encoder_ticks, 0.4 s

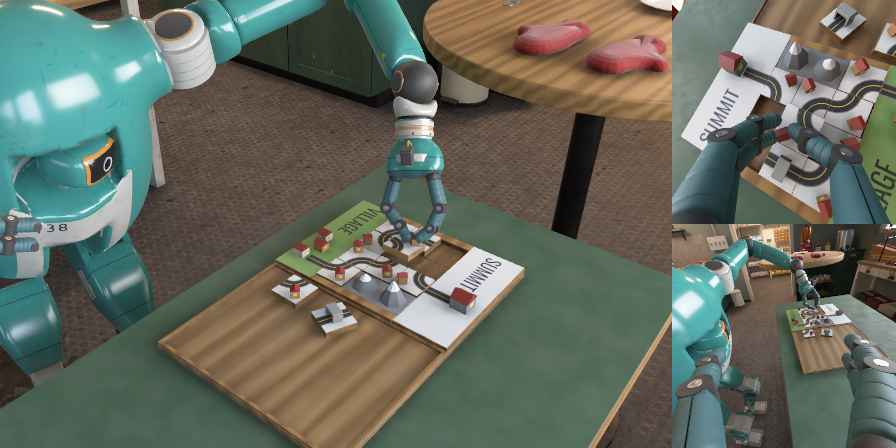R joints 55 56 18 120 128 -87 63, 384 -158 275, -10 94 -34, 99 9 -5, 126, tips 0 -75 146, 12 74 147, -12 74 147. L joints 99 113 -89 113 -64 38 -136, 500 392 62, 41 -34 -84, -81 -57 -17, 7, tips 0 12 145, 12 -11 145, -12 -14 147. Torso joints 365. Base. Camera 1112 -282 679, -64 53 -55, 64 77 1
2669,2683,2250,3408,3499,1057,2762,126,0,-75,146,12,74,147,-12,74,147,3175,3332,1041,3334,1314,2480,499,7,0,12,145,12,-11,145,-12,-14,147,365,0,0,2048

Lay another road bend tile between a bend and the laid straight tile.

2669,2683,2250,3408,3499,1057,2763,126,0,-75,146,12,74,147,-12,74,147,3163,3328,1030,3332,1326,2454,476,0,0,8,144,12,-10,145,-12,-8,145,365,0,0,2048
